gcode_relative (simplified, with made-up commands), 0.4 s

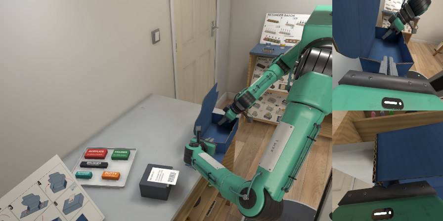R 483 -106 845, 61 1 -79, -7 100 -5, 15. L 447 116 880, 3 -94 -33, -100 -2 -3, 5. Base. Camera 63 1026 1649, 49 -71 -52, -85 -53 -7

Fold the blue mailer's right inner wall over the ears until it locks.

T1 G91 G1 X0.5 Y2.5 Z21.5 A3.8 B0.2 C0.0 S14.5
T2 G91 G1 X0.8 Y0.1 Z-0.5 A0.0 B0.0 C0.0 S7.8
